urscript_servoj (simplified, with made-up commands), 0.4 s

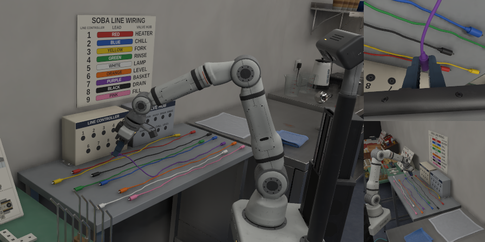R joints 8 16 105 -1 36 4, 626 -85 86, 40 -7 -91, 19 98 0, 13. Torso joints 370. Base. Camera 436 1271 681, -3 -95 -32, -100 0 9
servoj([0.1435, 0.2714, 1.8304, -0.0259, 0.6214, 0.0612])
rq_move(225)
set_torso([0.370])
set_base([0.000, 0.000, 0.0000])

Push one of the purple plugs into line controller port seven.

servoj([0.1829, 0.3757, 1.7386, -0.2059, 0.6287, 0.4554])
rq_move(255)
set_base([0.000, 0.000, 0.0007])
